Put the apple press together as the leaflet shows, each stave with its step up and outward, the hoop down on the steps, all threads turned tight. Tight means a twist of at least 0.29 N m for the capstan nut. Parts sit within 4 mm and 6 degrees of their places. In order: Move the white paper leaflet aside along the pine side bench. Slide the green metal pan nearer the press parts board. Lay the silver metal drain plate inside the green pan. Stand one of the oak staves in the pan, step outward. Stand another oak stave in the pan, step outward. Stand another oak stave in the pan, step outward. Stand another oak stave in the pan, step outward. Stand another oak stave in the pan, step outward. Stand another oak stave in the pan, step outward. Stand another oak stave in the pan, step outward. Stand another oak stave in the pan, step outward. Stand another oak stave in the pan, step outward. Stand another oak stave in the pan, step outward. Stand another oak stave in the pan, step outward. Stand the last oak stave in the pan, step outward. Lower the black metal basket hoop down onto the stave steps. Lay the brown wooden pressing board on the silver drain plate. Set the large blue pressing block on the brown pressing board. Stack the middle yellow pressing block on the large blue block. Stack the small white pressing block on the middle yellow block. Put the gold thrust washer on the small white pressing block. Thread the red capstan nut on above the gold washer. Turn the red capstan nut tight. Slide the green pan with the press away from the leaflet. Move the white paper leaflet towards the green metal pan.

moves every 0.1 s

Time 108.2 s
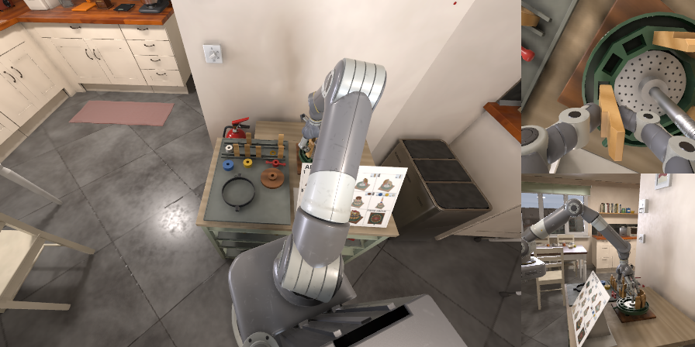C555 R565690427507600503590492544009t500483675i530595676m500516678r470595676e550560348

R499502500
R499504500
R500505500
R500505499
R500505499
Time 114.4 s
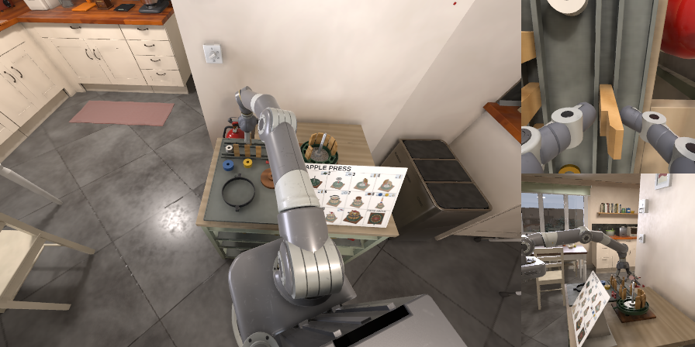C555 R484707461500600507506493600022t500476676i530625657m500521678r470623658e514603368

Rm500495500
Rt500505500m500495500
Rt500505500m500495500
Rt500504499i500499501m500495498r500499501
Rt500510496i500494505m500484493r500496503
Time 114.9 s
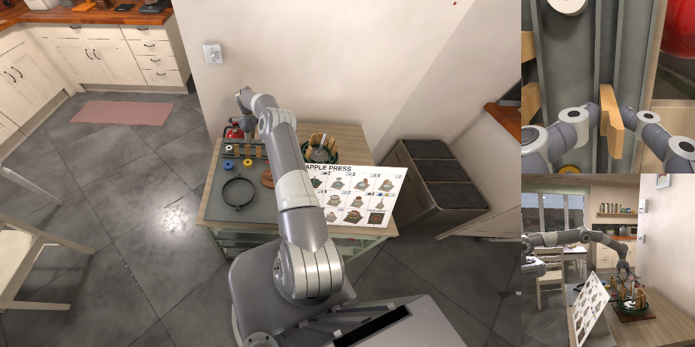C555 R484707461500600507506493600012t500481676i530624657m500517679r470625657e514603368

Rt500516492i500493506m500474487r500493506
Rt500518491i500493506m500472486r500493506
Rt500519492i500492506m500471486r500492506
Rt500518492i500492506r500492506
Ri500492506r500492506
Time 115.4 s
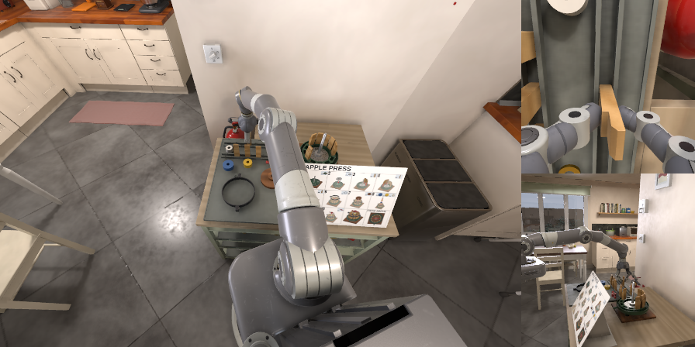C555 R484707461500600507506493600009t500483675i530613666m500516678r470613666e514603368

Ri500492505r500492505
R500499500i500492505r500492505
R500494500i500492505r500492505
R500487500i500492505r500492504
R500479500
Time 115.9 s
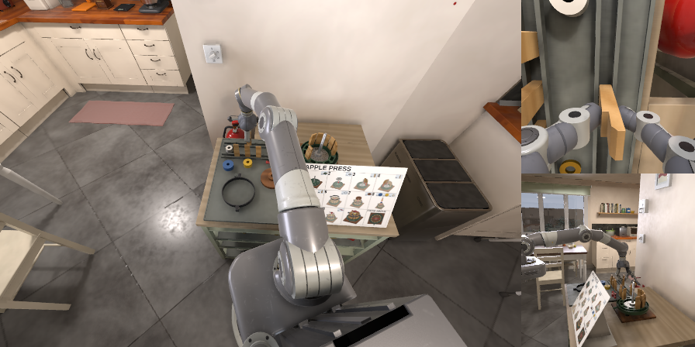C555 R484703461500600507506493600009t500483675i530601674m500516678r470601673e514602368

R502471500500501500500
R511460497500506500500i500499500r500495502
R523452493500513500500
R538454488500522500500
R549461484499528500500i500498501r500498501
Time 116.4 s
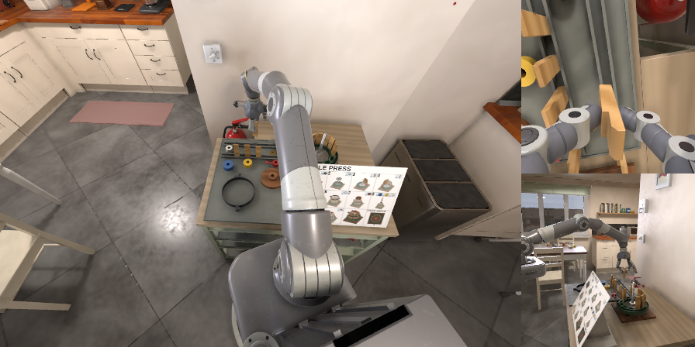C555 R497681457502600508531492595009t500483675i530599675m500516678r470596676e520582364

R554465483499531500500e527460482
R556466483499532500500
R558469482499533500500
R558473482499534500500
R560479481499535500500
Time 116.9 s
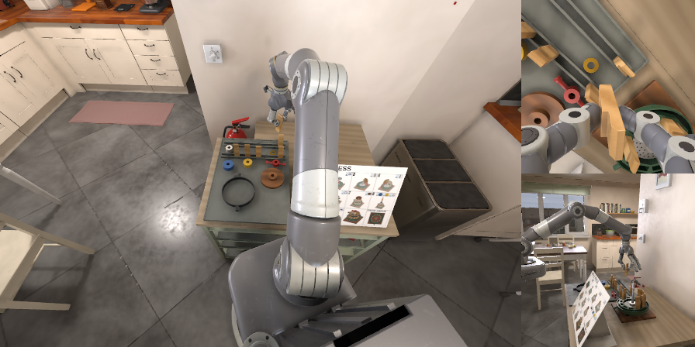C555 R528664448505600505581493559009t500483675i530597676m500516678r470595676e533562353

R562483481500535500500
R563491481500536500500
R561501481499535500500
R551524485499529499500
R537544489499521499500e515515509
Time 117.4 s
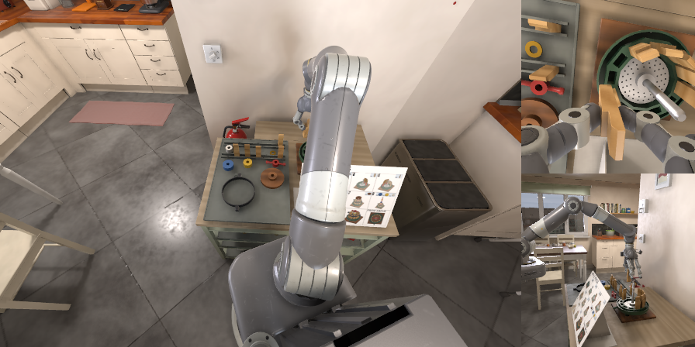C555 R559668438507600501600493501009t500483675i530597676m500516678r470595676e541556348

R520555494500512500500
R509555497500505500500
R502541499
R499525501
R499511501
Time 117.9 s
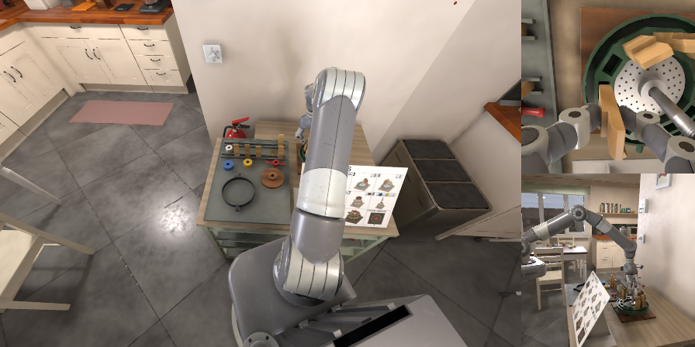C555 R563690437507600499599493493009t500483675i530597676m500516678r470595676e545567354

hold
hold
hold
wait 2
R500501499500500499500
R499503499
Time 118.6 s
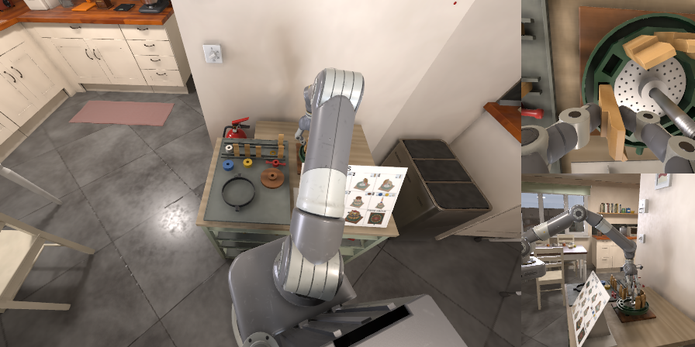C555 R563690437508600500599492493009t500483675i530597676m500516678r470595676e545567355

R499505499500501499500
R500506499
R500506499
R500505500
R499505500
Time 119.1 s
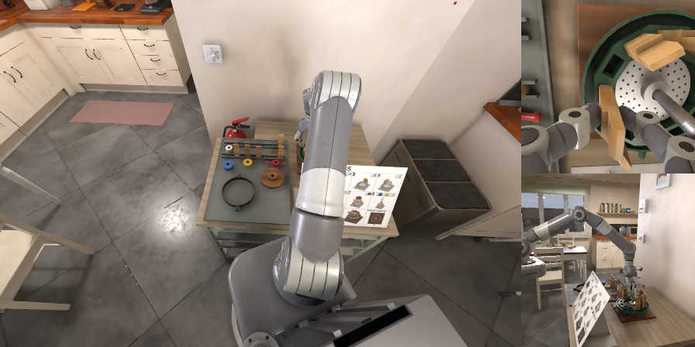C555 R563693436509600500599491492009t500483675i530597676m500516678r470595676e544569356

R500505500
R500505500
R500505500
R500506500
R500505500
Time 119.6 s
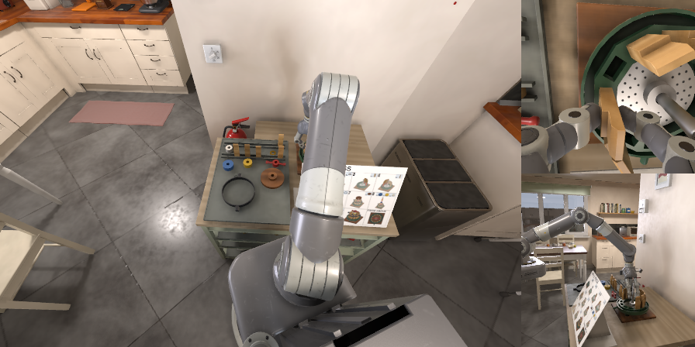C555 R563697436509600500599491492009t500483675i530597676m500516678r470595676e544571357

R500504500
R500504500
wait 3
Rt500513495i500499500m500477490
Rt500505498i500499500m500492497
Rt500499500i500501500m500501500
Rt500498500i500501500m500502500
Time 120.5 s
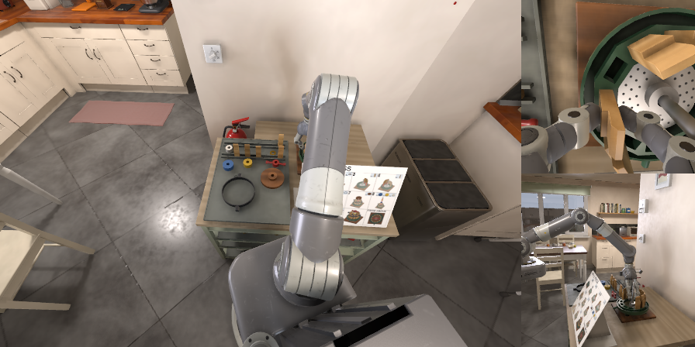C555 R563698436509600500599491492012t500482676i530596676m500517678r470595676e544571357

Rt500497500m500503500
Rt500496500m500503500
hold
Ri500508496m500502500r500509496
Rt500498500i500515491m500502500r500517491
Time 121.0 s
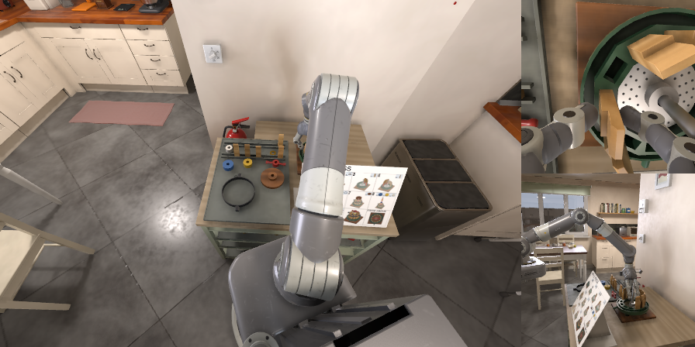C555 R563698436509600500599491492020t500477676i530601674m500521678r470599675e544571357

Ri500520487r500517490
R500499500i500517488r500516489
R500491500t500499500i500513490r500515489
R500480500i500508493
R499463499i500505495r500507494
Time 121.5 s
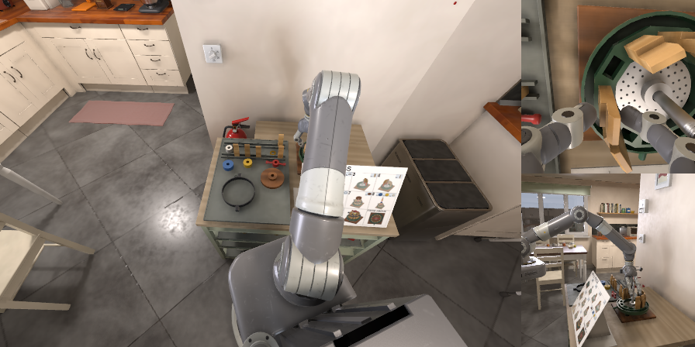C555 R563692436509600500599491492022t500476676i530622659m500522678r470623659e544569356

R498448499499499500500i500503497r500503497e499474484
R492439500498494500500e497474483
R484440501496488500500e492479486
R466459501492478500500
R450483502489468499500t500499500m500501500
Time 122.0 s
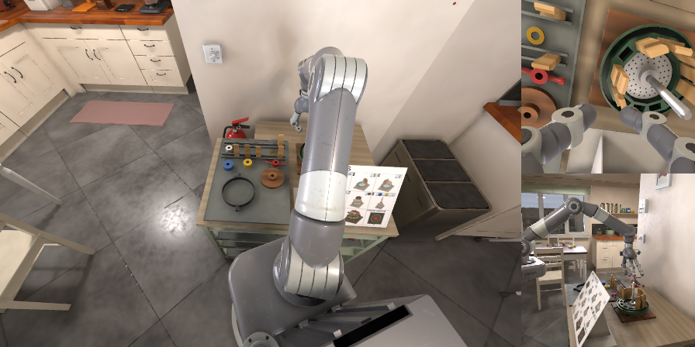C555 R552665437510599495598492518023t500476676i530624657m500522678r470625657e540558349

R441509503487463496500
R440524503487461494500
R439531502488461493500
R440531501490461492500
R441531500492462491500
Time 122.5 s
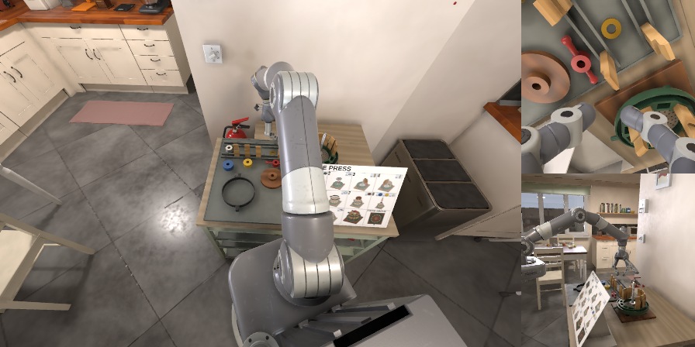C555 R520678438530595488558492581024t500475676i530624657m500523678r470625657e521570358

R443530500494463490500e458522505
R450527500496467490500
R459521500498473492500
R472514500499482495500
R484509499500490497500
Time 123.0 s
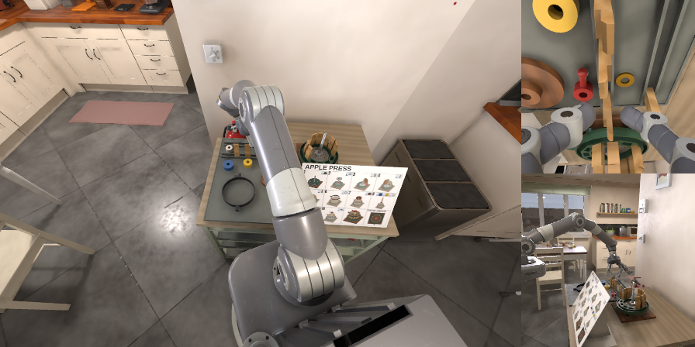C555 R499690438547588501511493599024t500475676i530624657m500523678r470625657e502579359

R493504500500495499500
hold
hold
hold
R500508500
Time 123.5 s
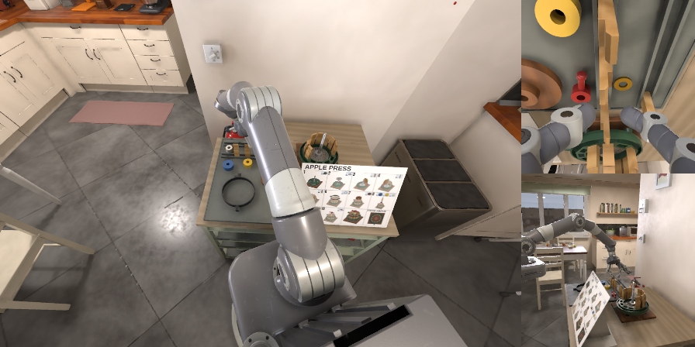C555 R497691438547588502508493599024t500475676i530624657m500523678r470625657e500580358

R500517500m500499500
R501528500500499500500
R501533500
R500530499
R499521500501499500500
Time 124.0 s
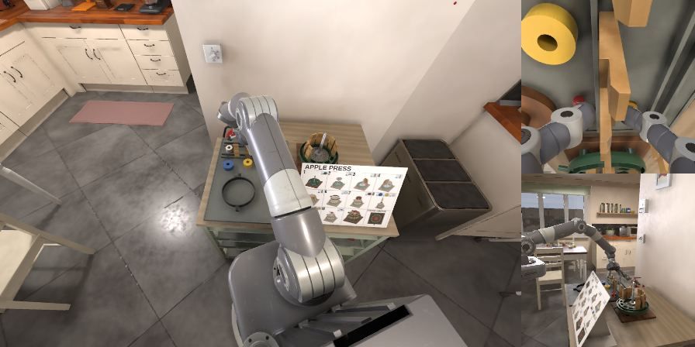C555 R497705438547588502507493600024t500475676i530624657m500522678r470625657e499588361

R500510500
hold
hold
R500500500t500504500m500495500
Rt500505500
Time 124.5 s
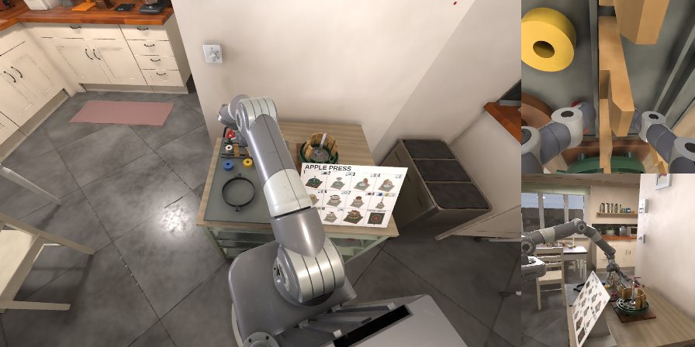C555 R497707438547588503506493600020t500476676i530624657m500520678r470625657e498590362

Rm500495500
Rt500505500m500494500
Rt500505500m500495500
Rt500501500m500498499
Rt500507497i500497503m500488495r500497503
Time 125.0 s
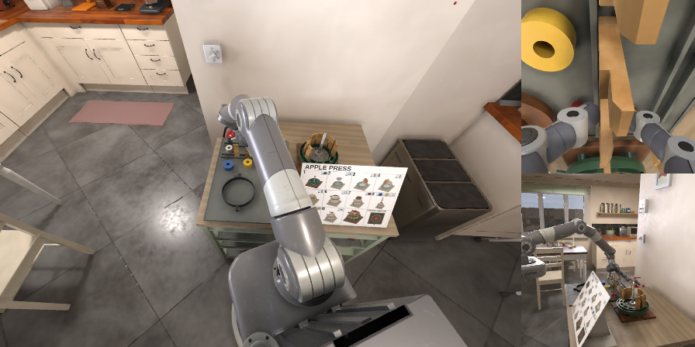C555 R497707438547588503506493600013t500480676i530624657m500517679r470625657e498590362

Rt500513494i500494505m500478489r500493506
Rt500518491i500493506m500471485r500493506
Ri500492506r500492506
Rt500518492i500492506r500492506
Ri500492506r500492506
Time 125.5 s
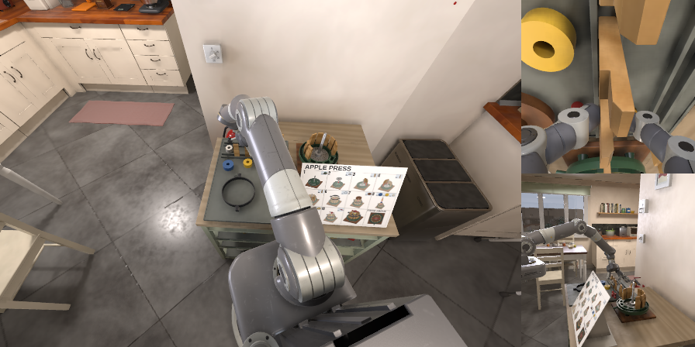C555 R497707438547588503506493600009t500482675i530614665m500515677r470614665e498590362

Rt500517493i500492505r500492505
R500499500i500492505r500492505
R500494500i500492505r500492505
R500488500i500492505r500492505
R501480500i500492505r500492505
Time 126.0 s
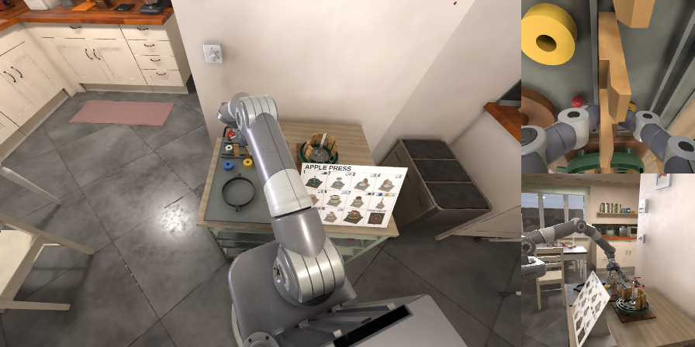C555 R498704438547588503506493600009t500482675i530602673m500515677r470602673e499588361

R506476502500497500500e508483497
R522476510500490500500e519478498
R540479518500482500500
R551479523500477500500
R556479522499475500500
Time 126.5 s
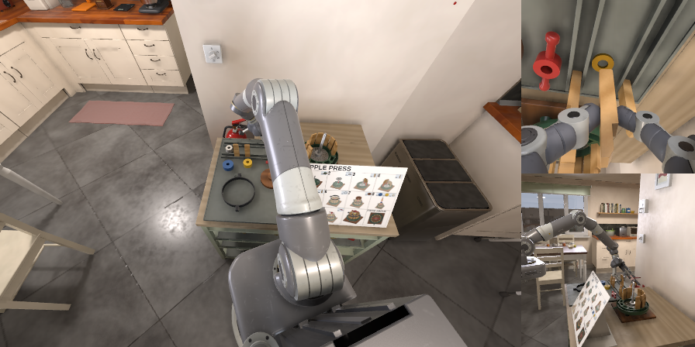C555 R516691446544588517477493597009t500482675i530598676m500515677r470598676e510575359

R559477518500473500500
R561477511500472500500
R562477502500473500500
R562478495500474500500e555469475
R561480489500474501500e554472472
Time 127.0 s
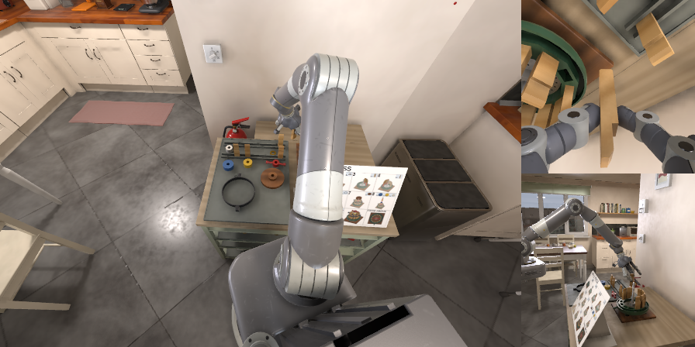C555 R549679449530588536432494573009t500482675i530598676m500515677r470598676e536558349

R558486486500475501500e543478473
R544508489500481500500e527494488
R528532493500488500500e516511506
R513537497e506516513
R504525500500499500500
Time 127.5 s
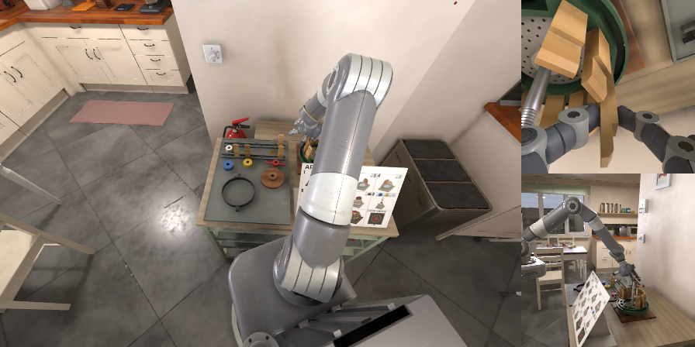C555 R566689445519588542415493553009t500482675i530598676m500515677r470598676e550556345

R500511500
hold
hold
hold
hold
R500501500500501500500
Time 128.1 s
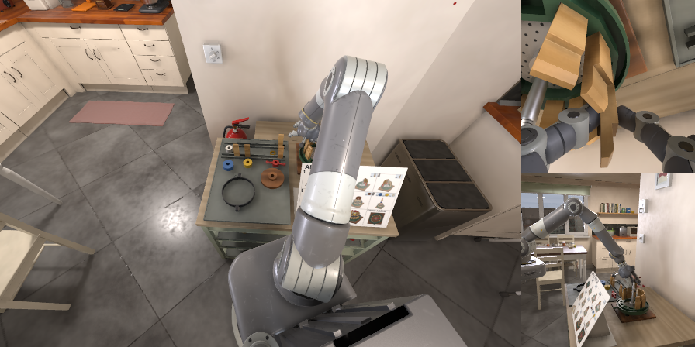C555 R566690445520588543415493553009t500482675i530598676m500515677r470598676e549558347

R500503500500502501500
R500505500
R501505500501501500500
R500505500
R499506499
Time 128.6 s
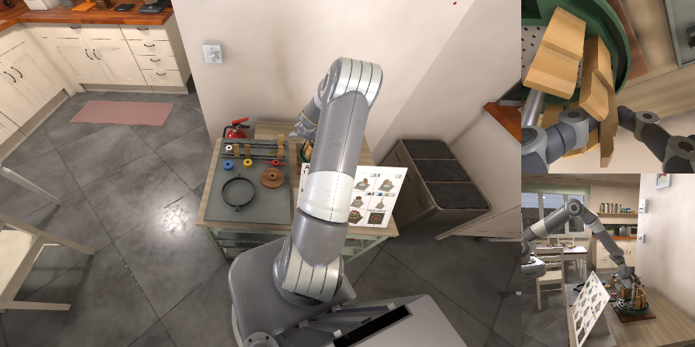C555 R566693445520588543417492555009t500482675i530598676m500515677r470598676e548559348

R500506499
R500505500
R500505500
R500505500
R500505500
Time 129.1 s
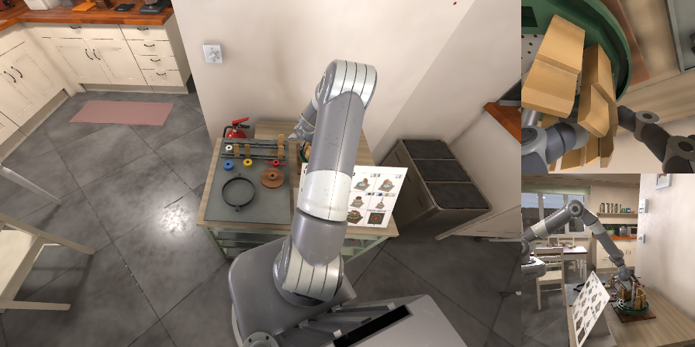C555 R566696445520588543417492555009t500482675i530598676m500515677r470598676e547561350

R500505500
R500505500
R500504500
R500503500
hold
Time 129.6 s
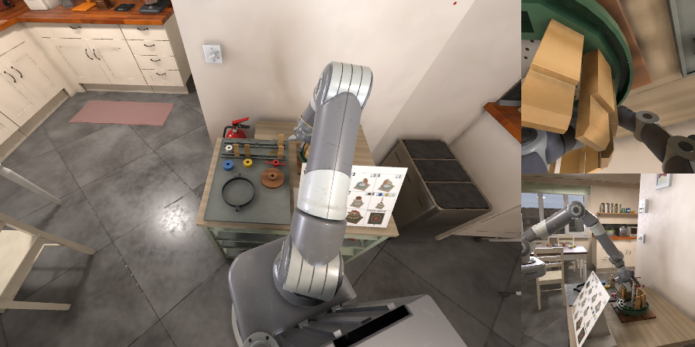C555 R566698445520588543417492555009t500482675i530598676m500515677r470598676e546562351

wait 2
Rt500510496m500484493
Rt500501500m500498500
Rt500499500m500501500
Rt500497500m500502500
Rt500496499m500503499
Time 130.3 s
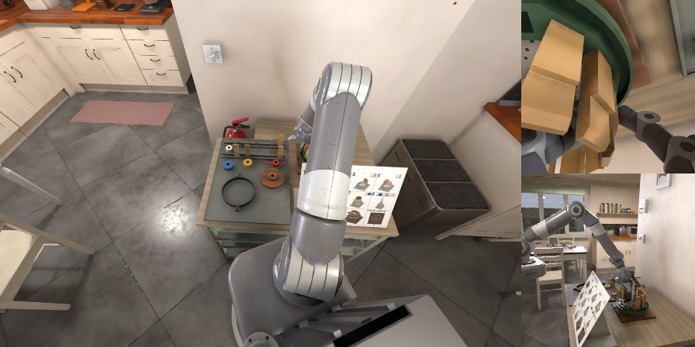C555 R566698445520588543417492555014t500480675i530598676m500517678r470598676e546562351

hold
Rt500498500
Ri500512493m500503500r500512493
R500496500t500499501i500516491r500519488
R500489500i500516490r500519487
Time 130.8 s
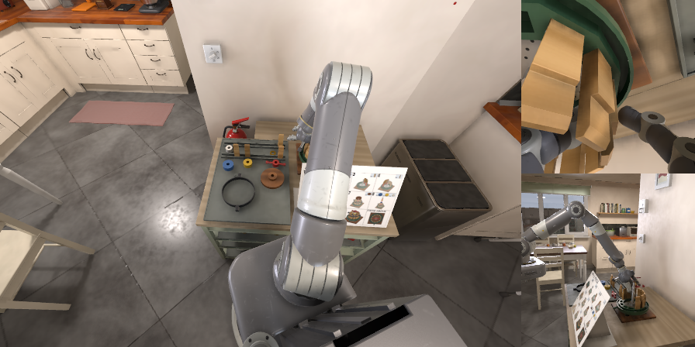C555 R566698445520588543417492555020t500477675i530606671m500521677r470607671e546562351

R499477500i500513491r500516488
R497461500499502501500t500499500i500510492r500510492
R491455504497508503500i500509493r500507494
R478463510493518506500
R465482515490527509500t500499500i500505496m500501500
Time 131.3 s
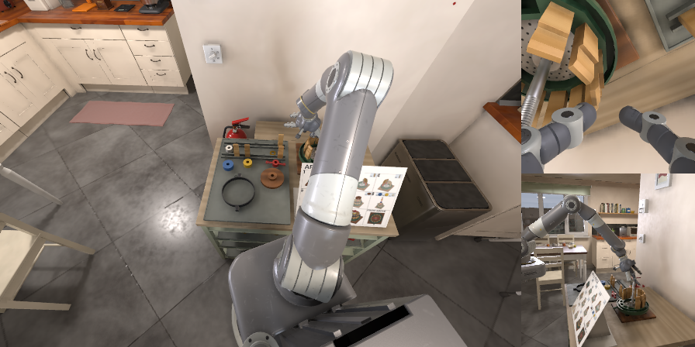C555 R562679447521591536425491566022t500476676i530622660m500521678r470623658e548555346

R458503518489532512500i500503497
R457516518490534514500m500502500
R459520517492534515500i500502498
R462519515495532514500
R467516512497528513500
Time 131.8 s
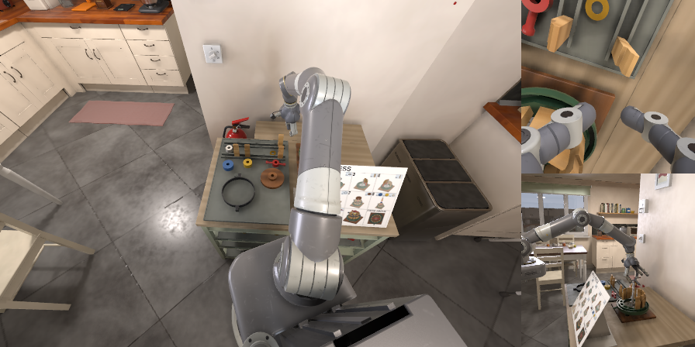C555 R539686455510599509481493598025t500475676i530622659m500523678r470624657e539575360

R475512509499521511500
R484508506500514507500
R491504504501508504500
hold
hold
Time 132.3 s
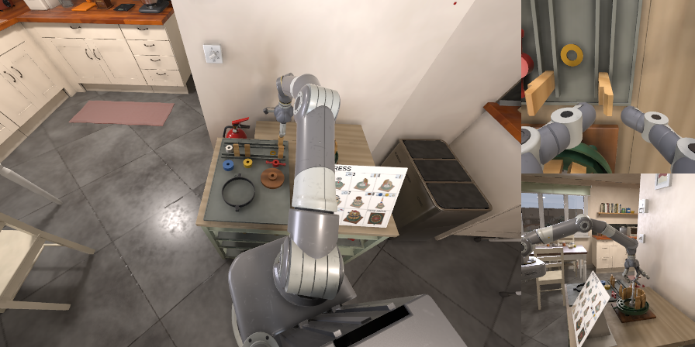C555 R531690458501600507506493600025t500475676i530623659m500523678r470624657e538582363

hold
hold
R500508500
R501517500i500502498m500501500
R501528500t500503499i500501499m500495499r500499501
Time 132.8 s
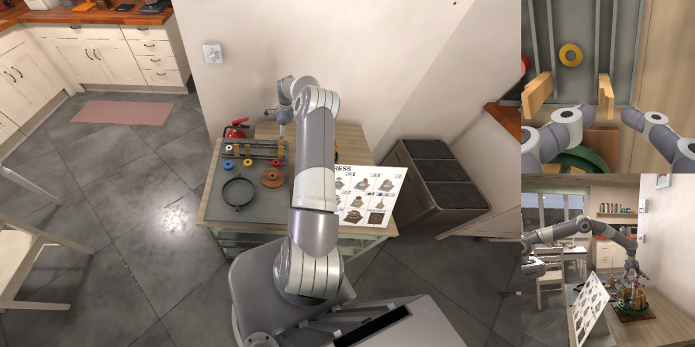C555 R531694459500600507506493600025t500475676i530623659m500524678r470624657e538584364

R500534500t500500501i500502498m500499500r500501500e503520506
R499530500t500505499i500501499m500492498r500498502e504519505
R500521499t500499501i500504497m500501501r500500499e503512503
R500510499t500499500e501505502
Ri500503497r500504497e499501501
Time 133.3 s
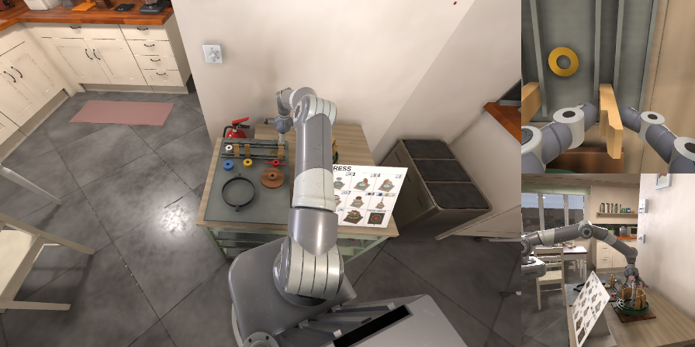C555 R531707458500600507506493600020t500477676i530624658m500521678r470621661e539592366

R500500500i500501499
Rt500504500m500496500r500504496
Rm500495500
Rt500505500m500495500
Rt500505500m500495500
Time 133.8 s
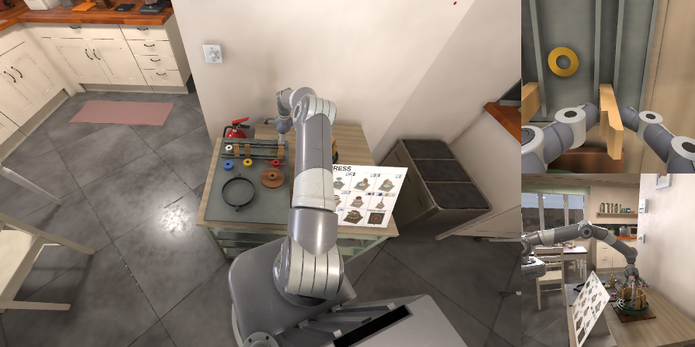C555 R531707458500600507506493600015t500479676i530625657m500518678r470624657e539592366

Rt500505500m500495500
Rt500503499m500495498
Rt500509496i500494505m500484493r500495504
Rt500515493i500493506m500474487r500493506
Rt500518492i500493506m500472486r500493506
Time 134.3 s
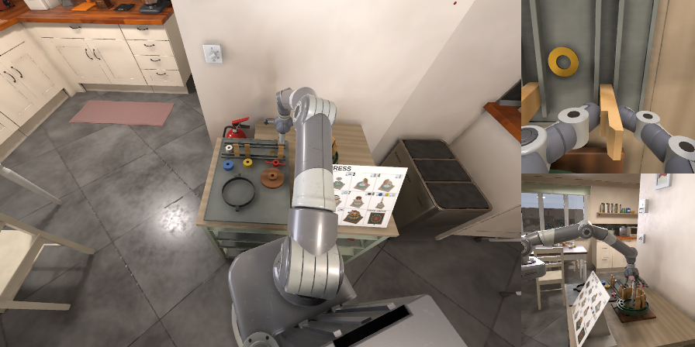C555 R531707458500600507506493600010t500482675i530620661m500515677r470620661e539592366

Rt500518492i500492506m500472486r500492506
Ri500492506r500492506
Ri500492506r500492506
Ri500492505r500492505
R500499500i500492505r500492505
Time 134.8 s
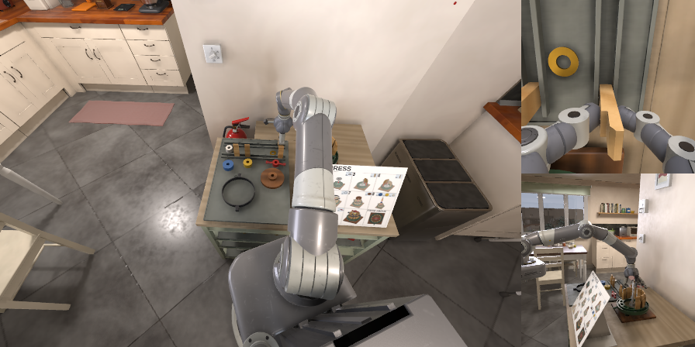C555 R531707458500600507506493600009t500482675i530608669m500515677r470608669e539592366

R500494500i500492505r500492505
R500487500i500492505r500492505
R500480500r500492504
R501472499
R508461494500498500500
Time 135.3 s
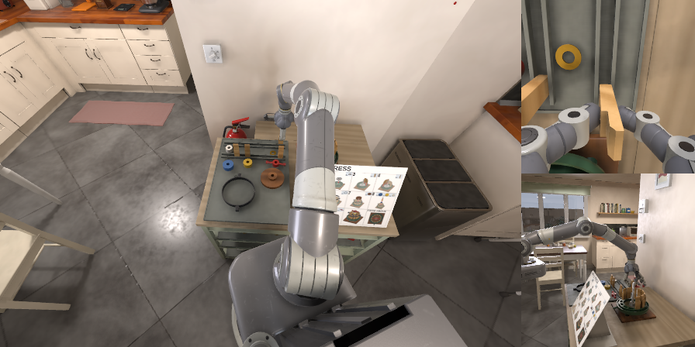C555 R531696458501600507505493600009t500482675i530599675m500515677r470597675e539586364

R518453488500495500500r500497501
R532455479499492500500
R543462472499490500500
R548467469499489501500
R549469467499488501500
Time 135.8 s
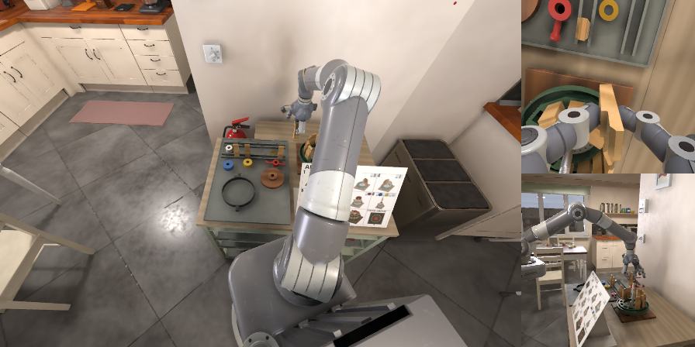C555 R552674445499600508488492599009t500482675i530599675m500515677r470595676e551565352

R550474466499488500500e531473469
R552480465499488500500
R554487464499487500500
R554495464500487500500
R550511467500488500500
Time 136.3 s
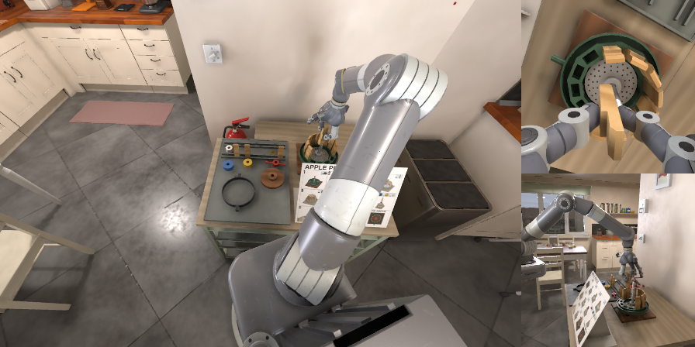C555 R580667425497600508465492593009t500482675i530599675m500515677r470595676e566553335

R544528471499489500500
R529544481499493500500
R513550491
R503539497
R500524500500500499500
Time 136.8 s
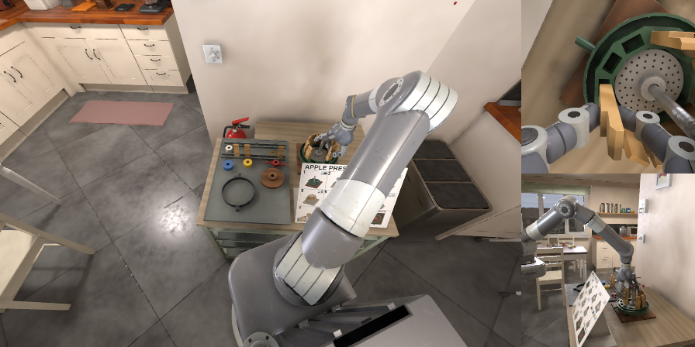C555 R591688418496600507457492590009t500482675i530599675m500515677r470595676e577561335

R500510500
hold
R500500500500500500500
hold
hold
R500501500
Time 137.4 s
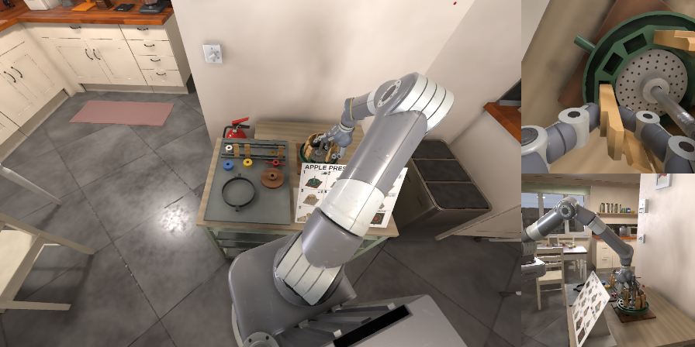C555 R591690418497600507456493590009t500482675i530599675m500515677r470595676e577562336

R500503500
R500505500500499500500
R500505500e505505500
R500505500
R500505500
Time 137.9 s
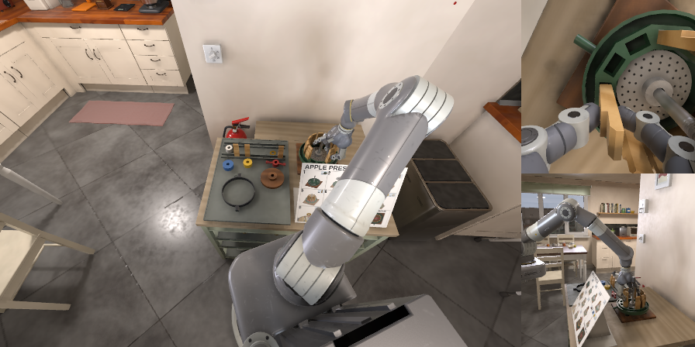C555 R591693418497600507456493589009t500482675i530599675m500515677r470595676e578564336

R499506500
R499506500
R499505500
R500505500
R500505500
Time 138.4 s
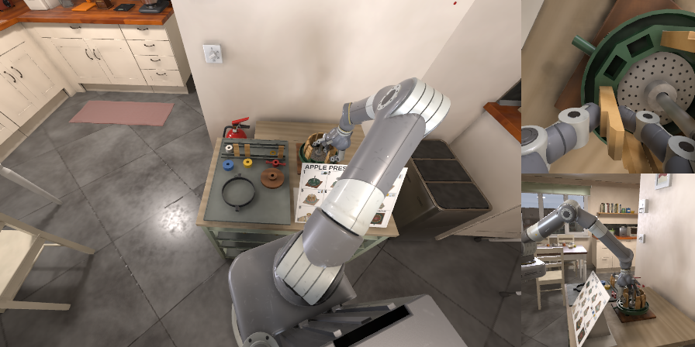C555 R591696418497600507456493589009t500482675i530599675m500515677r470595676e579565337

R500505500
R500505500
R500504500
R500502500
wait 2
Rt500509496m500486494
